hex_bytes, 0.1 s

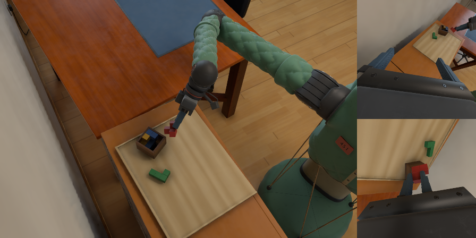R -3 1086 619, -44 78 -46, -14 -56 -82, 20. L 208 905 118, -72 57 39, 48 2 87, 110. Camera 1216, 0 86 51, 100 0 0

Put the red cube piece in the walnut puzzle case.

7BB84C80D79D8099FEFF8801801801800800800000
